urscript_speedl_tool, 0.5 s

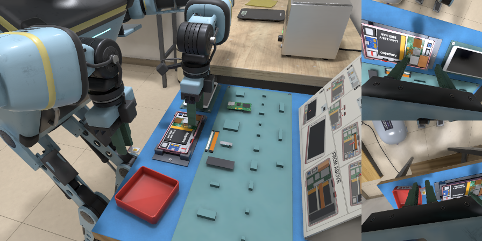R -141 400 437, 9 100 -3, 31 0 95, 18. L 26 429 596, 0 100 0, 31 0 95, 70. Base. Camera 468, -2 61 79, 100 4 0

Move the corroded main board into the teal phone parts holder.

speedl(in_tool([0.000, 0.000, 0.000, 0.00, 0.00, 0.00]), a=5) # right
rq_move(227) # right
speedl(in_tool([0.000, 0.010, 0.025, 0.01, 0.01, 0.00]), a=5) # left
rq_move(92) # left
set_base([0.000, 0.000, 0.000])
